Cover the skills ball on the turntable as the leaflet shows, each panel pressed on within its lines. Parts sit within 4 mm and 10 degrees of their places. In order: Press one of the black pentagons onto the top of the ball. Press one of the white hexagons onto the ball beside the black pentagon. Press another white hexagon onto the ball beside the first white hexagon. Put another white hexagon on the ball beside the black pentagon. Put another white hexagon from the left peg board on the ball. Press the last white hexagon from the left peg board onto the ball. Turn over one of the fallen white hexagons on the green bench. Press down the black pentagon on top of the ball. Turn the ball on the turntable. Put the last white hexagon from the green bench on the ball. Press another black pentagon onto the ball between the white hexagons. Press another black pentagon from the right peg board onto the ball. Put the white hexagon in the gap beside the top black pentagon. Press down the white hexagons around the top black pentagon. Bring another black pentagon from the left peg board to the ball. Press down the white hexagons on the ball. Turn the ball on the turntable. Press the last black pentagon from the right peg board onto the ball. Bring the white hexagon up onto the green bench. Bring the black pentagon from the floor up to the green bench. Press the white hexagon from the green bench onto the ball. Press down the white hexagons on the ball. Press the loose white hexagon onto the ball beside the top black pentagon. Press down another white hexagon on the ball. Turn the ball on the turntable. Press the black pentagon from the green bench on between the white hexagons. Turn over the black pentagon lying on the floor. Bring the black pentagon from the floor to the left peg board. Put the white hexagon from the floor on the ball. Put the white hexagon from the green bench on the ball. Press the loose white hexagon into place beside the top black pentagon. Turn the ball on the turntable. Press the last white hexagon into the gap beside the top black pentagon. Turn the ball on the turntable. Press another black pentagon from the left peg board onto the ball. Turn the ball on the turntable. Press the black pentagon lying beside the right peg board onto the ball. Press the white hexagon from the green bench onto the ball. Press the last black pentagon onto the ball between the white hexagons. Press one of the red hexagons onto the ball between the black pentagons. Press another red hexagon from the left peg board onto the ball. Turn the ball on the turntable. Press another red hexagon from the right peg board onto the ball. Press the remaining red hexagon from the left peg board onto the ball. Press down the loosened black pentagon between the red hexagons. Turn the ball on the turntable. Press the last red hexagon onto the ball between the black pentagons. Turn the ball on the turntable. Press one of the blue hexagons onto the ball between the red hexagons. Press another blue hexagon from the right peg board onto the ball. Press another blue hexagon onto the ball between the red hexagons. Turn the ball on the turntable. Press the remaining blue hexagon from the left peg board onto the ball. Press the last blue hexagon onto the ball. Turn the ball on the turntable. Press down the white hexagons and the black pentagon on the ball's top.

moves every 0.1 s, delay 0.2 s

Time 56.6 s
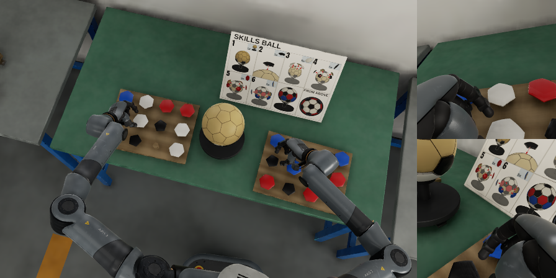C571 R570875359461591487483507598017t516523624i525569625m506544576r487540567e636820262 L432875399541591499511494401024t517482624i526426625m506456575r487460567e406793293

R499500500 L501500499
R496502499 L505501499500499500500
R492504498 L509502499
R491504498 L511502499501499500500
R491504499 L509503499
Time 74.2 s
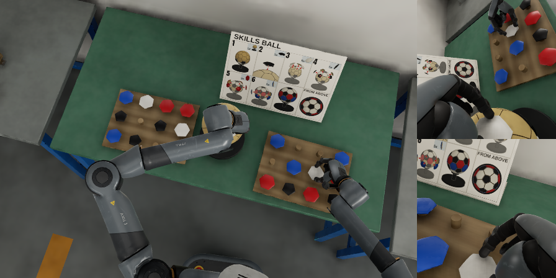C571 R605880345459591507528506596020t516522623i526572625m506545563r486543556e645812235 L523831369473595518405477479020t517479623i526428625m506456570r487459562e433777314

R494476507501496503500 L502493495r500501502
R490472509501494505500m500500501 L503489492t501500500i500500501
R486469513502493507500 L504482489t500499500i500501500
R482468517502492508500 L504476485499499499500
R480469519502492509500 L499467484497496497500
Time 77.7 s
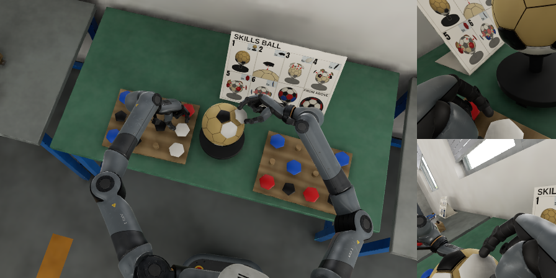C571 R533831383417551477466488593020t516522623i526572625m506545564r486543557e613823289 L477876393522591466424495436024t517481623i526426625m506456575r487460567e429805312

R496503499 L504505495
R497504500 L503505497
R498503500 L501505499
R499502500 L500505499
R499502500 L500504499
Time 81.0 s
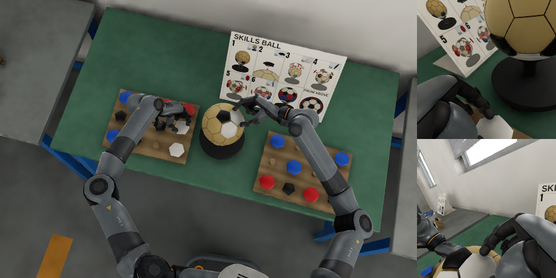C571 R530832382418552477467489594026t517517623i526575625m506544574r487540566e613822289 L478872390522591466424494435020t516479623i526429625m506456565r487458557e425803310

R511489499500501498500t500499500i500501500 L510443492507518500500t501490499i499510498m500499499r500499499e498474501
R516487498500501497500t500493500i501506500 L513441490508522501500t501488498i499512498m500499498r500499498
R520485497501501495500t500490500i501509500 L516441488509524501500t502486497i499513497
R525484496501501493500t500492500 L518444486510525501500t502485497i499515496m500500498
R528485494501501492500e516482492 L519448484510525501500t502486497i499513496r500500499
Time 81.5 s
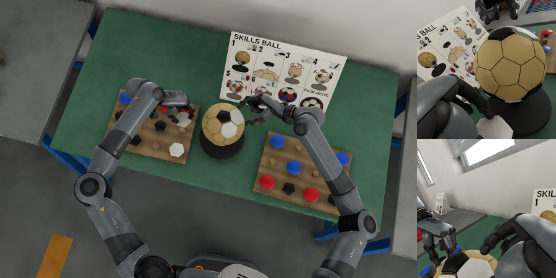C571 R535827382419554477467490594029t517515624i526578625m506544575r487540567e616820288 L483844387513595472409500458020t516479624i526429625m506455565r487458558e423791310

R529486493501501492500 L520453484510526501500t502489498i499511497
R530488492501501493500 L521458484510526501500t502491498i499509498
R531491492500502493500 L521465483509525501500i499508498
R532491492500502492500 L521470484509525501500t502492498
R531492491501501492500 L520477485510525501500t502493499i500506499
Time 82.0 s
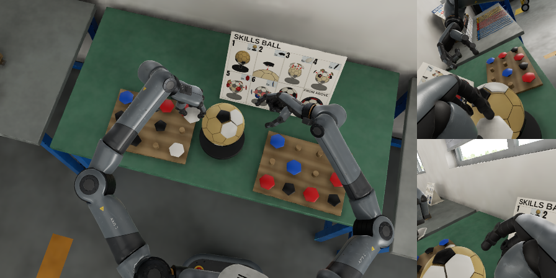C571 R551820379427566481468492595040t517507624i527585625m506544575r487540567e625812283 L492816379502599488400502506020t515479623i526429625m506455563r486458557e427782312

R531494491501501492500 L519483485510525501500e512491505
R531496490501501492500 L518491487510525501500t502495499i500504499e511493504
R531497490501501492500 L516498489510525501500m500500501r500500501
R531500490501501491500 L514507491509525501500m500500502
R530503489501502490500e512487484 L511514494509525501500i500506499
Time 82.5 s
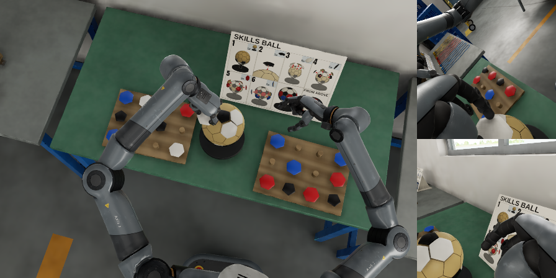C571 R569816374437576484471495596040t517507624i527585625m506544575r487540567e633807276 L503805371499600508414495551020t516479623i526429625m506455563r486458556e433778315

R526506489501502489500 L508521497509524501500t501492499i499508498
R520509490501502489500 L505526500509521501500t501493499i500507498m500500499
R513512492501502491500 L502528502507516501500r500500499
R506513494501501492500 L500527504505511501500
R501512496500501495500 L499523504503507501500
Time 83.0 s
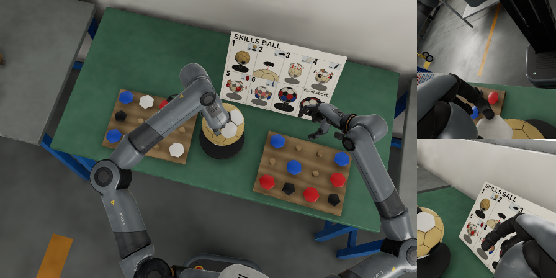C571 R584819369452587488474499596040t517507624i527585625m506544575r487540567e639801267 L509814369505597525445481582020t516479623i526429625m506455565r486457557e437782317

R498509498 L499517503
R498505499500500499500 L500510501
L500504500
hold
hold
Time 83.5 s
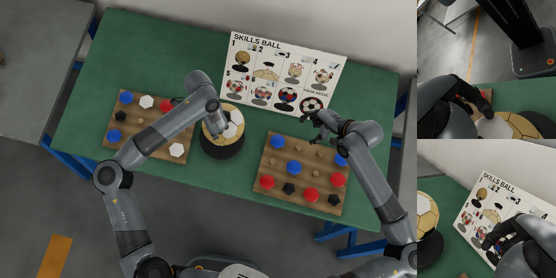C571 R586825367459591489475500597040t517507624i527585625m506544575r487540567e640801265 L509824371507595529456477587020t516479623i526429624m506455564r486458556e437786317

L500500500501500499500
L498504500
L496508500501500499500e494499497
L496510500502499498500e491502496
L497509500e493504497
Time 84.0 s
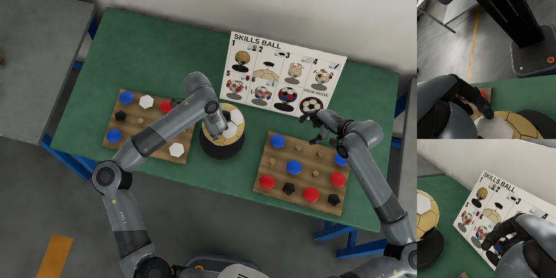C571 R585825367459591489475500597040t517507624i527585625m506544575r487540567e640801265 L508826371508595530455476586020t516479623i526429624m506455564r486458556e436787317

L499507501
L501504502
L502503501
L502503501
L501502501
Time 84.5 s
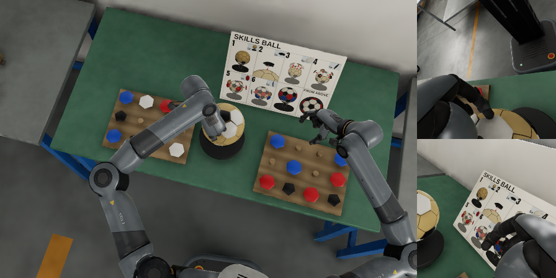C571 R585825367459591489475500597040t517507624i527585625m506544575r487540567e640801265 L508830372510594532454476585020t516479623i526429624m506455564r486458556e434788316

L501502501t501491499i499508499m500500499
Lt501492499i499507499
Lt501490499i499509499
Lt501488498i499510498
Lt501487497i499512497
hold
L500502501t501490498i499509498m500500503r500500502
L500501500t501497499i500502499m500500506r500502506
Lt501503500i501496500m500501510r500501506
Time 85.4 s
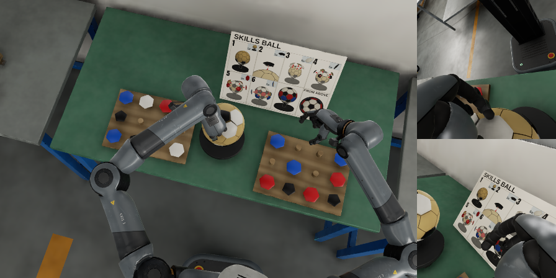C571 R585825367459591489475500597040t517507624i527585625m506544575r487540567e640801265 L508830372510594532454476585020t516479623i526429625m506455563r486458556e434788316

L499500500t501504500i501495500r500501505
L498498499i501494501m500500505r500501505
L498496498m500500503r500501504
L496492496i500499500
L493489495500499500500i500501500m500500501
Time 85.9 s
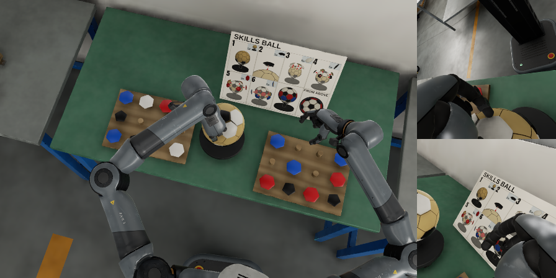C571 R585825367459591489475500597040t517507624i527585625m506544575r487540567e640801265 L508830371510594532454476585025t517482623i526425625m506456573r487459564e434788316

L487484494498496500500
L482482492496492499500
L480485494493486500500
L479490498491481500500i500501500
L477497502489478500500t500496500i500505499m500500499
